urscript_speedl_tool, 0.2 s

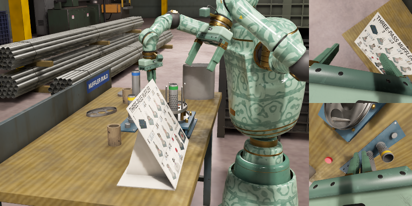R -16 411 1770, 6 100 5, -71 7 -70, 9. L 136 214 1174, -47 85 -24, -45 0 89, 110. Base. Camera 602, 0 28 96, 100 1 0

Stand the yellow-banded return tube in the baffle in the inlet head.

speedl(in_tool([-0.120, 0.196, -0.001, -0.17, 0.06, 0.91]), a=5) # right
rq_move(233) # right
speedl(in_tool([0.000, 0.000, 0.000, 0.00, 0.00, 0.00]), a=5) # left
rq_move(0) # left
set_base([0.000, 0.000, 0.00])
